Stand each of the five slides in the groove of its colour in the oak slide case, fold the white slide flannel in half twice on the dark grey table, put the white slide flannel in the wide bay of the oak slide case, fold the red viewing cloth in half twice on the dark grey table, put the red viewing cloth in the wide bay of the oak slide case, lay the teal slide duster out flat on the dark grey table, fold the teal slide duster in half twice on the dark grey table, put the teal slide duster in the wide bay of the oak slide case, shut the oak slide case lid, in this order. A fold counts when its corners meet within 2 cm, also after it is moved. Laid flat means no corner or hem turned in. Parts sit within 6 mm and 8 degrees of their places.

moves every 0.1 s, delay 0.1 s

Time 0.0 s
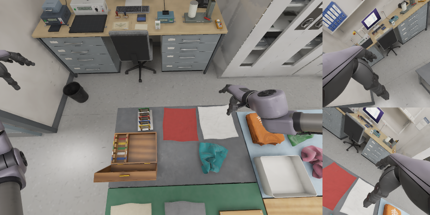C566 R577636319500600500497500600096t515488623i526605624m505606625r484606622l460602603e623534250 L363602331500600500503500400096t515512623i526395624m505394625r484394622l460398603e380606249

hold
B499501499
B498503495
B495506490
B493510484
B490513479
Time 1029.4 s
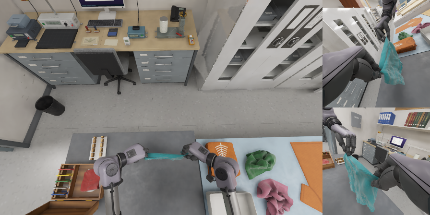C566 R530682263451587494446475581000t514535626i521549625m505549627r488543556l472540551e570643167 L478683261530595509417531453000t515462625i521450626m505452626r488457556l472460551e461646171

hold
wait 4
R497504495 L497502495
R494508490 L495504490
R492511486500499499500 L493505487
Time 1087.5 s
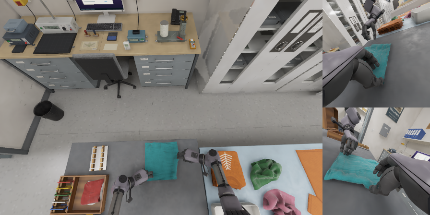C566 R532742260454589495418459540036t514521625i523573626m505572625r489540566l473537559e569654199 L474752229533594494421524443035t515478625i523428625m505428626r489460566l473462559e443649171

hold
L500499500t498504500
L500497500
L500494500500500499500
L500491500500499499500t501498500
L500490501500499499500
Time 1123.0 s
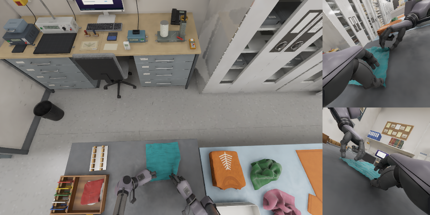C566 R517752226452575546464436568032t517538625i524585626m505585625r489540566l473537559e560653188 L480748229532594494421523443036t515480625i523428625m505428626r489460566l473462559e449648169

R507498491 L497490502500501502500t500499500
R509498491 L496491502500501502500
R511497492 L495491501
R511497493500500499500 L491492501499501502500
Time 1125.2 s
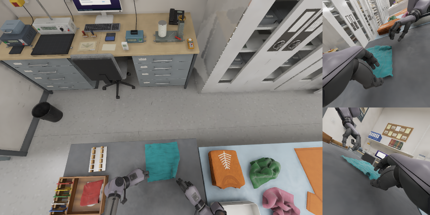C566 R529749219453575546461436566032t517538625i524585626m505585625r489540566l473537559e567650180 L467740230526596492418518445035t515478625i523428625m505428626r489460566l473462559e442645163

R499500502500498500500 B500500490
R498500502500498500500 B500500489
R498500503500498500500 B500499488
R498500503500497500500 B500499487
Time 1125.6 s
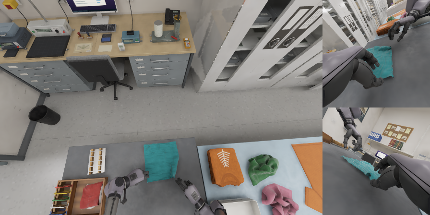C565 R533742223451575544459436564032t517538625i524585626m505585625r489540566l473537559e572643184 L472733233526596492418517445035t515478625i523428625m505428626r489460566l473462559e448638166

R498500503500497500500 B500499485
R497500503500497500500 B500500484
R496500504500496500500 B500500483
R496500504500496500500 B500500482
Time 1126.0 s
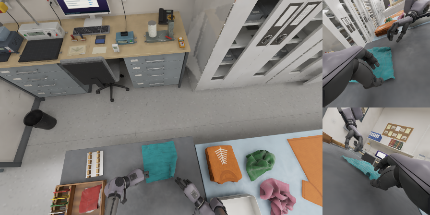C565 R530741222449575542456436563032t517538625i524585626m505585625r489540566l473537559e571641182 L471731231526596492418517445035t515478625i523428625m505428626r489460566l473462559e446636164

R496500504500497500500 B501499482
R496500504500497500500 B501499481
R496500505500496500500 B500499480
R496500504500495500500 B500499479
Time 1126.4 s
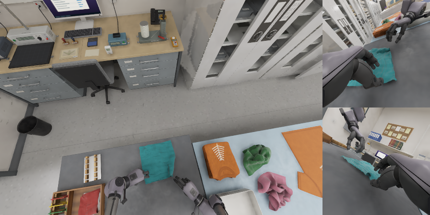C566 R528746220448575540454435561032t517538625i524585626m505585625r489540566l473537559e569647179 L471736228526596492417517446035t515478625i523428625m505428626r489460566l473462559e445641162

R496500503500495500500 B500499478
R496500504500496500500 B500500477
R495500504500496500500 B500500477
R494500503500495500500 B500499477
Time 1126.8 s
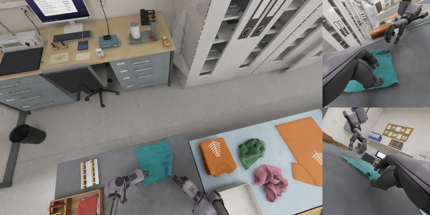C566 R527747222444575535448435556032t517538625i524585626m505585625r489540566l473537559e570649180 L471738227526596493419517444035t515478625i523428625m505428626r489460566l473462559e447643160

R495500505500495500500 B501499477
R495500505500495500500 B501499475
R494500504500495500500 B500499475
R494500503499495500500 B500499475
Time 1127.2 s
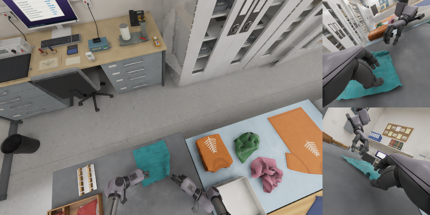C566 R532748221442575531445435553032t517538625i524585626m505585625r489540566l473537559e577650179 L479739225526596493418517445035t515478625i523428625m505428626r489460566l473462559e454644158

R495500503499495500500 B500499475
R494500505500495500500 B500499475
R494500504500495500500 B500499475
R494500503500495500500 B501500475
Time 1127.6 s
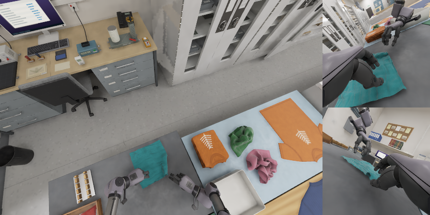C566 R524750225440575527441436549032t517538625i524585626m505585625r489540566l473537559e571653183 L473741228526596492418517446035t515478625i523428625m505428626r489460566l473462559e448646161

R494500504500495500500 B501500475
R493500504500495500500 B500499475
R494500503500495500500 B500499475
R495500502500495500500 B500499476
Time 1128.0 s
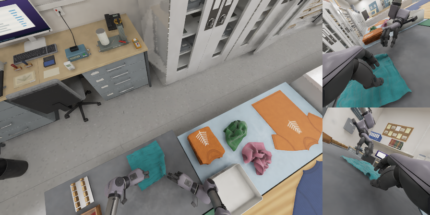C567 R520750226438575523438436545032t517538625i524585626m505585625r489540566l473537559e568653184 L473741228525596492417517447035t515478625i523428625m505428626r489460566l473462559e447646162

R494500503500495500500 B500499476
R494500503500495500500 B500499476
R494500503500496500500 B500499476
R494500503500496500500 B501499477
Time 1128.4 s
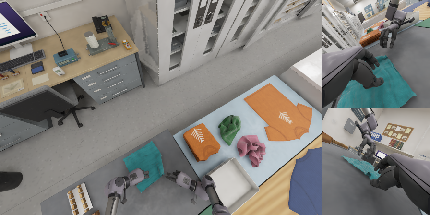C566 R513749227437575519435436541032t517538625i524585626m505585625r489540566l473537559e561652186 L468739228525596492417517447035t515478625i523428625m505428626r489460566l473462559e441644162

R494500502500495500500 B501500478
R495500502500496500500 B500500479
R494500502500496500500 B500499480
R495500501500496500500 B500499480
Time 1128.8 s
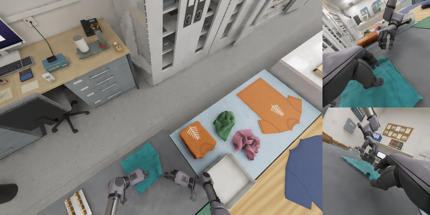C566 R512746228436575514433435536032t517538625i524585626m505585625r489540566l473537559e562651188 L470737227525596492417517446035t515478625i523428625m505428626r489460566l473462559e444642161

R496500503500496500500 B500499481
R495500501500496500500 B500500482
R495500501500497500500 B500500483
R495500501500497500500 B500499484
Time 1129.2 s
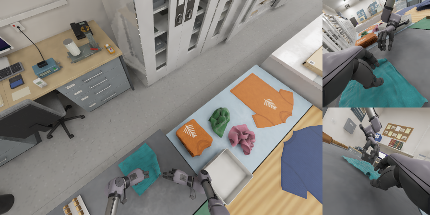C566 R514745224435575510430435531032t517538625i524585626m505585625r489540566l473537559e564651187 L473736224526596492418517446035t515478625i523428625m505428626r489460566l473462559e447641157

R496500501500497500500 B500499485
R497500501500497500500 B501500486
R496500501500497500500 B501500486
R496500501 B500499488
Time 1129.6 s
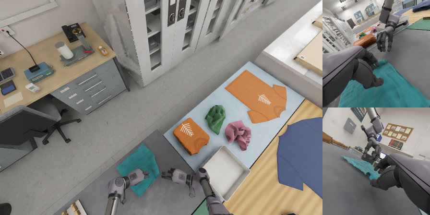C566 R511750228434575508429435529032t517538625i524585626m505585625r489540566l473537559e562655192 L472740227526596492417517446035t515478625i523428625m505428626r489460566l473462559e446645160

R498500500500498500500 B500499489
R498500500500498500500 B500500490
R497500502500498500500 B500500491
R497500501 B500500493
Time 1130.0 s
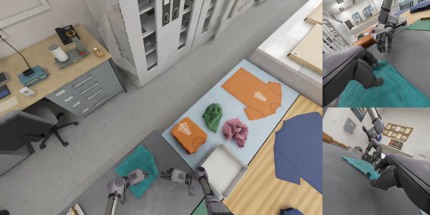C566 R509746230434575506428435526032t517538625i524585626m505585625r489540566l473537559e560651195 L472736229526596492417517446035t515478625i523428625m505428626r489460566l473462559e446641163

R499500500500499500500 B500500494
R499500500500499500500 B500500496
B500500497
R499500500 B500500498
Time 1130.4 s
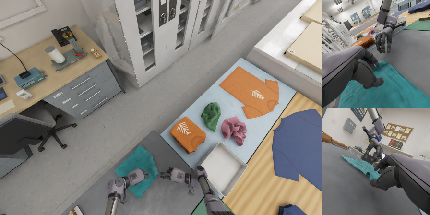C565 R509746231434575504428435525032t517538625i524585626m505585625r489540566l473537559e560652196 L472736229526596492418517446035t515478625i523428625m505428626r489460566l473462559e446642163

hold
hold
hold
L504502500500500501500
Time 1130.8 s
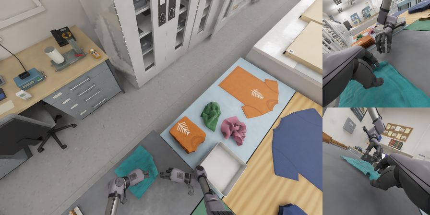C565 R508746231434575504428435525032t517538625i524585626m505585625r489540566l473537559e560652196 L472736229526596492418518446035t515478625i523428625m505428626r489460566l473462559e446642163

L507504499500500502500
L510506499499500502500
L510507499499500503500
L510508500499500504500
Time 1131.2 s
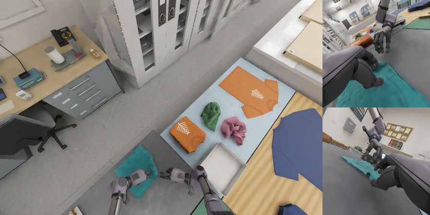C565 R508746231434575504428435525032t517538625i524585626m505585625r489540566l473537559e560652196 L475738229523597491417515446035t515478625i523428625m505428626r489460566l473462559e450642163

L510509499499500504500
L509510499499500504500
L508511499500500504500
L507511499500500503500
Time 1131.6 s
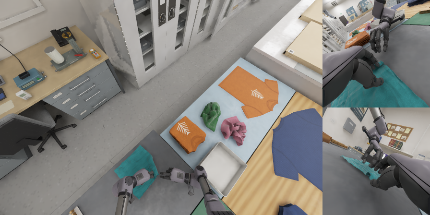C565 R508746231434575504428435525032t517538625i524585626m505585625r489540566l473537559e560652196 L479743228517598490417509446035t515478625i523428625m505428626r489460566l473462559e456642165

L506510499499500503500
L503509499499500503500
L502509500500500502500
L501507500500500501500
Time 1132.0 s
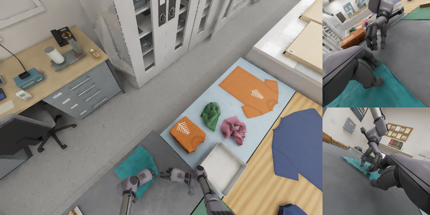C565 R508746231434575504428435525032t517538625i524585626m505585625r489540566l473537559e560652196 L480747228513599489416506446035t515478625i523428625m505428626r489460566l473462559e460643167

L501505500
L500504500
L500504500
L500503500
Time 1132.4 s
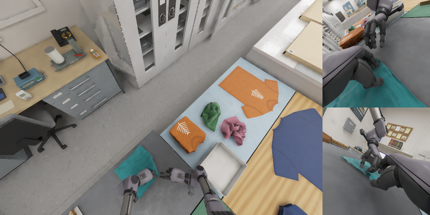C565 R508746231434575504428435525032t517538625i524585626m505585625r489540566l473537559e560652196 L481749228513599489416505446035t515478625i523428625m505428626r489460566l473462559e460643169

hold
hold
L500502499t500497500i500504500m500504500
L499501498t500495500i500505500m500506500
L498501498i500505500m500506500
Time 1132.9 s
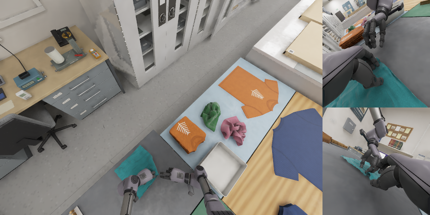C565 R508746231434575504428435525032t517538625i524585626m505585625r489540566l473537559e560652196 L480750228512599489416505446032t515477624i523430625m505430626r489460566l473462559e460644169

L498501498501500499500t500496500i500505500m500506500
L497501498501500498500t500496500i500505500m500506500
L497501498501500498500t499496500i500505500m500506500
L497501498501500498500t499496500i499505500m500506500
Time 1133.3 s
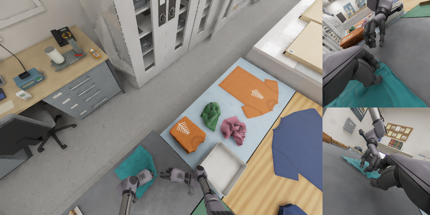C565 R508746231434575504428435525032t517538625i524585626m505585625r489540566l473537559e560652196 L480749227514599490416507446019t516472624i522436625m505438626r489460566l473462559e458644169

L497501497501500498500t499496500i499505500m500506500
L497501497502500498500t500496500i499506500m500506500
L497501498502500497500t500496500i499506500m500506500
L497502498502500497500t500496500i499506500m500506500
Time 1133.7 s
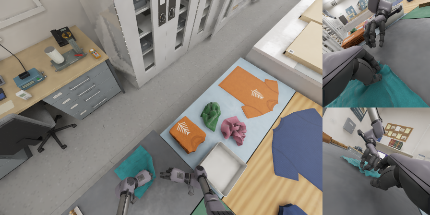C565 R508746231434575504428435525032t517538625i524585626m505585625r489540566l473537559e560652196 L479749226517598493417510446007t515466624i521443626m505445626r489460566l473462559e456644168

L497501498502500497500t500496500i499506499m500506499
L498501498t499496500i499506499m500505500
Lt499495500i500506499
Lt500494500
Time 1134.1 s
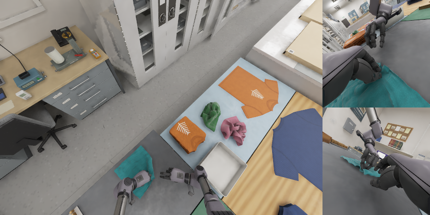C565 R508746231434575504428435525032t517538625i524585626m505585625r489540566l473537559e560652196 L478749226520598495417514446000t515463625i521448626m505451626r489460566l473462559e453644168

Lt500495499i500504499m500503499
Lt500489497i499507498m500506497r500500498l500500499
Lt501484494i499509496m500509495r500500497l500500497
Lt501483494i499510496r500500497
L499501499500500499500r500500497l500500498
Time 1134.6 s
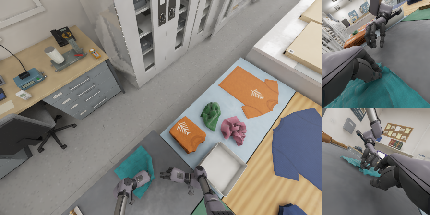C565 R508746231434575504428435525032t517538625i524585626m505585625r489540566l473537559e560652196 L478749226520598495417514446000t515463625i521450625m505451626r489460564l473462558e453644167

L500499500500501497500r500500497l500500498
L500497500500501497500r500500497l500500498
L500494501501500496500r500500497l500500498
L501493500501500496500r500499497l500499498
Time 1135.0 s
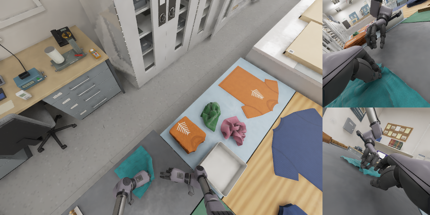C565 R508746231434575504428435525032t517538625i524585626m505585625r489540566l473537559e560652196 L478748226523597495417517447000t515464625i520452625m505452626r489460560l473462555e452644168

L500493501500501496500l500499498
L501493502500501496500r500499498l500499498
L501493503501500495500r500499499l500499498
L502494501501500495500r500499499
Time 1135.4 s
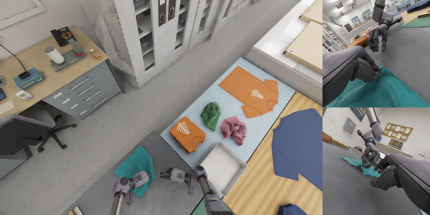C565 R508746231434575504428435525032t517538625i524585626m505585625r489540566l473537559e560652196 L478745227529596495418522447000t515463625i520455623m505452626r488459557l473461553e449644167

L502494501500501496500r500499499l500499499
L502494502500501496500r500499499
L501495503501500496500
L501496502501500497500
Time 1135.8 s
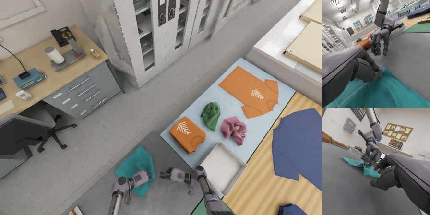C565 R508746231434575504428435525032t517538625i524585626m505585625r489540566l473537559e560652196 L480743227535594495419528448000t515463625i520455623m505452626r488458556l472460551e447644167

L502496501500500497500
hold
hold
L500500500
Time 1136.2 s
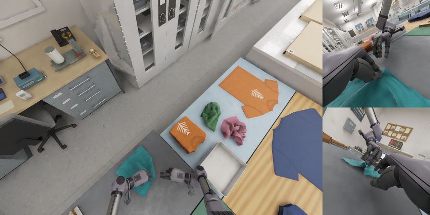C565 R508746231434575504428435525032t517538625i524585626m505585625r489540566l473537559e560652196 L480741228538592496420531448000t515463625i520455624m505452626r488457556l472460551e446644167

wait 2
L500498500500500499500
L499496500499501498500
L498495499498501498500
L498495500498501497500
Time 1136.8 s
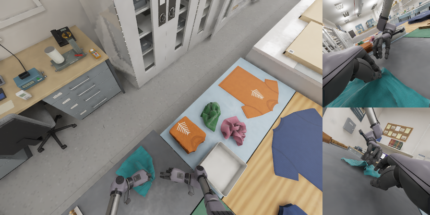C565 R508746231434575504428435525032t517538625i524585626m505585625r489540566l473537559e560652196 L480740228540591495421532448000t515463625i520455624m505452626r488457556l472460551e446644167

L498494499498501497500
L497494499498501497500
L498494499498502496500
L498493500499502496500
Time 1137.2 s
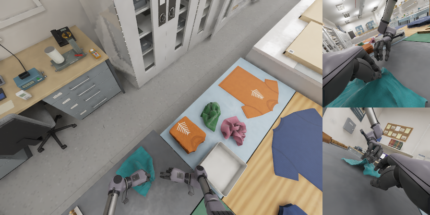C565 R508746231434575504428435525032t517538625i524585626m505585625r489540566l473537559e560652196 L479737227544589491421534449000t515463625i520455624m505452626r488457556l472460551e443644167

L498493500499501497500
L498494499498501497500
L498496499498501497500
L499496500499501497500
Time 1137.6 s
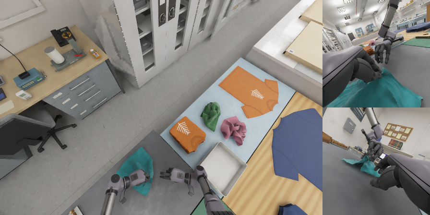C565 R508746231434575504428435525032t517538625i524585626m505585625r489540566l473537559e560652196 L479734227548587489422537449000t515463625i520455624m505452626r488457556l472460551e441644168

hold
hold
hold
hold
R500499500498502501500 L500500501499499500500
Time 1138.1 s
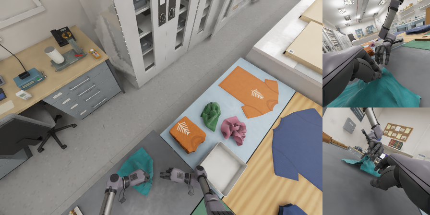C565 R508746231434575504428435525032t517538625i524585626m505585625r489540566l473537559e560652196 L479734227550586488422538450000t515463625i520455624m505452626r488457556l472460551e440644168

R500498499495504502500 L500500501498498499500
R501497499493506502500 L500499501498497498500
R501496499493506502500 L500499501498497498500
R500496499492506503500 L501499501498497498500
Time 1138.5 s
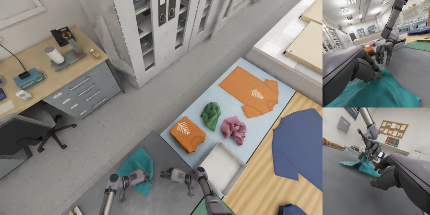C565 R508745230433574503431436534032t517538625i524585626m505585625r489540566l473537559e560651195 L479733227552585487425538446000t515463625i520455624m505452626r488457556l472460551e439644168

R501497499492507503500 L501499502498496498500
R501496498491508503500 L500499502497496498500
R500496497490508504500 L501499501497496498500
R500496498490509504500 L501499502497496497500
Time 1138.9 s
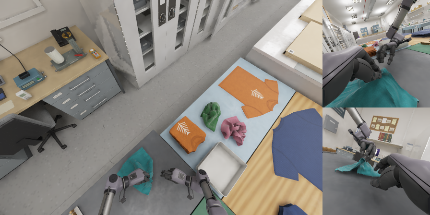C565 R508743230429571501439438549032t517538625i524585626m505585625r489540566l473537559e561651191 L479733228555583487429538441000t515463625i520455624m505452626r488457556l472460551e439644168

R501496499490509503500 L501499502497496497500
R500496497490509504500 L501499502497496498500
R500496497490509504500 L501499502497495498500
R500495498489509504500 L501499502497495497500
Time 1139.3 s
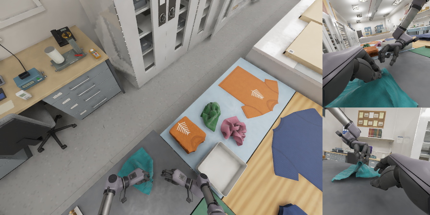C565 R508741229425566500450444566032t517538625i524585626m505585625r489540566l473537559e562650187 L480732229559580487434538435000t515463625i520455624m505452626r488457556l472460551e438644169

R500495498489509504500 L501499502497496497500
R499496497490509504500 L501499503498496497500
R499496498490510504500 L501499503497495497500
R499496497489509504500 L500499501497495498500
